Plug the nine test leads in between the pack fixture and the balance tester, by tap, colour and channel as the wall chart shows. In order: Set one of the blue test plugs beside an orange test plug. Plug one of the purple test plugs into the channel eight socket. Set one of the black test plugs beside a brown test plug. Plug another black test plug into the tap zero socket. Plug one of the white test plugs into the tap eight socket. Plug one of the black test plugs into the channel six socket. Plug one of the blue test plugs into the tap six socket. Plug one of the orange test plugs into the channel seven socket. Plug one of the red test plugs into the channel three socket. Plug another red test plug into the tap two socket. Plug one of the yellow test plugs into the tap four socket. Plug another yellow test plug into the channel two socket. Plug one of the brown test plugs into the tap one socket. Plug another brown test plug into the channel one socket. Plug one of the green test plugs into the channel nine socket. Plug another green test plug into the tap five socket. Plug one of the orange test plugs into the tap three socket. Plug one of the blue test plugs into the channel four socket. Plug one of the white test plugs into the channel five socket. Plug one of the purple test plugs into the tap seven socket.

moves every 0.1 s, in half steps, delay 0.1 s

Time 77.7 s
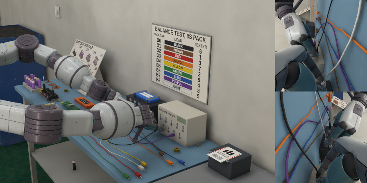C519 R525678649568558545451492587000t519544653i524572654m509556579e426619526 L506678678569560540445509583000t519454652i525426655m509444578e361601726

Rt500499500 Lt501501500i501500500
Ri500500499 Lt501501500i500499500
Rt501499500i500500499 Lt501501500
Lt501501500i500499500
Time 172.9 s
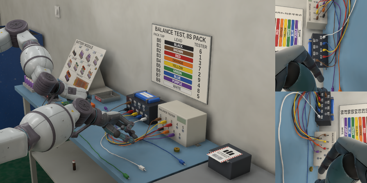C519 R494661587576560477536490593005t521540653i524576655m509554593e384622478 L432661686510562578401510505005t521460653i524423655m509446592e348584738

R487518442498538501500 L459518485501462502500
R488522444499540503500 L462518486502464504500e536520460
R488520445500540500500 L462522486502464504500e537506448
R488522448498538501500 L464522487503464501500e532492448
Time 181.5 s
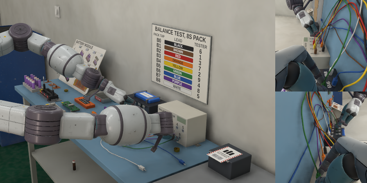C519 R539677623562563547445491583000t521545653i525571656m509556578e426619526 L496667689569562539445509583000t521455652i524428655m509444578e351589736

R503502501t503519494i503481493 Lt502482494i503518493
R506502504t503513496i502487496 L505502506t502480493i503520492
R509504504 L508502507i503520492
R509504504t503514496i502485495 L509504509
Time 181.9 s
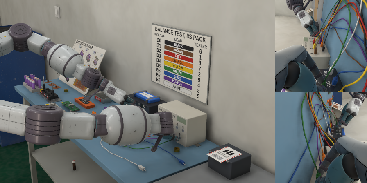C519 R539677623562563547445491583000t521545653i525571656m509556579e426619527 L496667689569562539445509583000t521455653i524429654m509444578e352589735

R509504504t502517495i502482494 L509504509
R509504504t503519494i503480493 L508504507
R507504505t503521492i503478491 L508502507
R510504506t503523491i504476490 L511504508
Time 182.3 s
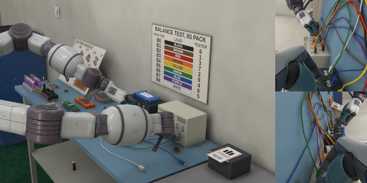C519 R540677623562563547445491583000t521545653i524571656m509556579e427620528 L497667689569562538445509583000t520455652i525429654m509444578e352589735

R514506506 L512506510
R515506508t503523492 L513508513
R519506511 L516508514
R521506512 L519508515
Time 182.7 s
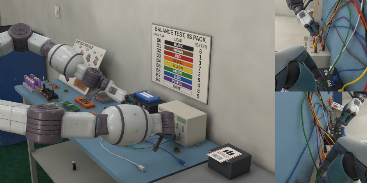C519 R540677623561563547445491583000t521546653i524571655m509556579e427620530 L497667690569562538445509583000t521455652i525429654m509444578e353589734

R521508512 L519508515
hold
hold
R515506508 L511508508
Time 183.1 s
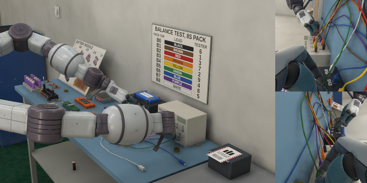C519 R541677624561563547445491583000t522545653i524571655m509556579e428620530 L498667690569562538445509583000t521455652i525429654m509444578e353589734

R513506507 L507506505
R510506506 L504504504
R507504505 L502504504
R504502504 L499502503
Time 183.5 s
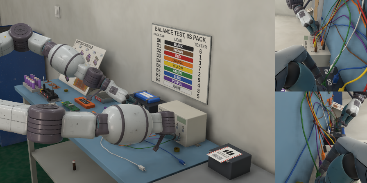C519 R541677624561563547445491583000t522545653i524571655m509556579e427620529 L498667690569562538445509583000t521455652i525429654m509444578e352589734

R504502503 L498502501
hold
R504502504 Lt503482494i503517494
Lt503481493i503519493
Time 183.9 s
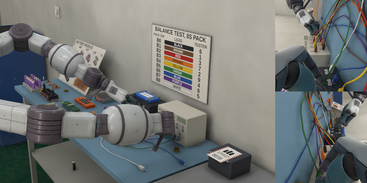C519 R540677624561563547445491583000t522545653i524571655m509556579e427619528 L498667690569562539445509583000t520455652i525429654m509444578e352589735

Lt504482494i503517494
Rt502517494i503482493 Lt502490497i501511496m500500499
R504502503t501506498i501494498 Lt502493498i501508497
R504504503t500499500i500501500 Lt502491498i501510497
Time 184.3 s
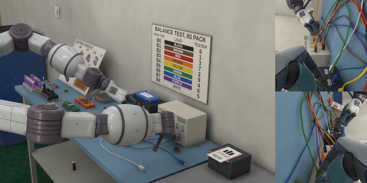C519 R540677624562563547445491583000t522545653i524571655m509556579e427619528 L498667690569562539445509583000t520455653i524428654m509444578e352589735

Lt502492497i501509497
R503502501t500499500 Lm500500501
R496502497501498497500t500499500i500500499
R493502495t500497500i500502500
